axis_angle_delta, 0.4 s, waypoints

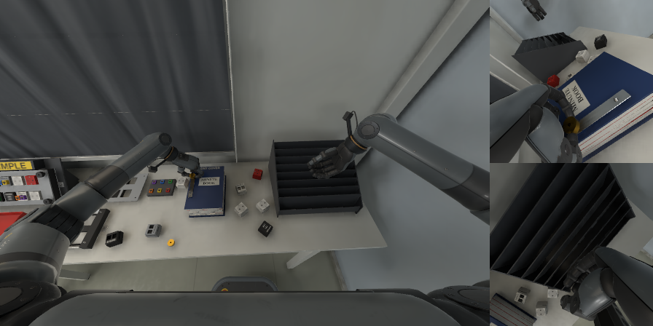R 501 -251 252, -3 87 -50, 2 -50 -87, 13, tips 17 32 123, 25 62 125, 6 61 125, -14 62 121. L 562 235 100, 0 0 -100, -5 100 0, 11, tips 16 -26 108, 25 -63 110, 6 -44 67, -13 -40 59. Base. Head 0 50. Camera 128 -1 721, 64 0 -77, 0 -100 0

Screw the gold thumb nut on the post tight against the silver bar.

right position: -0.1 0.1 0.1; rotation: -0.20 -0.98 0.02 0.2; gripper: 1.4; thumb: 0.0 0.0 0.0; index: 0.0 0.0 0.0; middle: 0.0 0.0 0.0; ring: 0.0 0.0 0.0
left position: -0.1 0.6 0.1; rotation: 0.00 0.01 1.00 49.0; gripper: 1.7; thumb: 0.0 0.3 0.0; index: 0.0 -0.5 -0.1; middle: 0.0 0.0 0.0; ring: 0.0 0.0 0.0
base: 0.0 0.0 0.0
